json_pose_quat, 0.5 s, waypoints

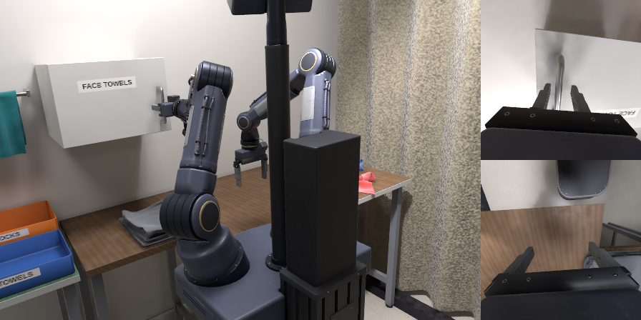R 393 -227 203, 0 0 -100, -1 100 0, 110. L 658 -11 482, 99 15 0, -15 99 0, 40. Base. Camera -656 548 665, 79 -55 -28, -58 -81 -6
{"right": {"position": [0.393, -0.227, 0.203], "rotation": [0.002, 0.005, -1.000, 0.000], "gripper": 0.110}, "left": {"position": [0.658, -0.011, 0.482], "rotation": [0.706, -0.054, 0.704, 0.055], "gripper": 0.040}, "base": [0.000, 0.000, 0.000]}

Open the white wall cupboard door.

{"left": {"position": [0.663, -0.010, 0.482], "rotation": [0.706, -0.056, 0.704, 0.057], "gripper": 0.000}}
